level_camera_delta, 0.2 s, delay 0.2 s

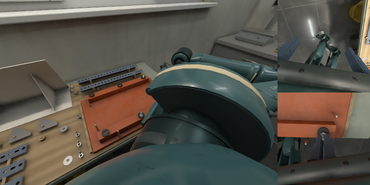R 159 384 373, 1 100 1, 70 -1 71, 6. L -399 192 -275, -1 100 1, -15 -1 99, 110. Base. Head -60 43. Camera 481, 0 68 73, 100 0 0

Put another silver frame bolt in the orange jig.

R500509500500500500494 L500500500 B500500500 E501500
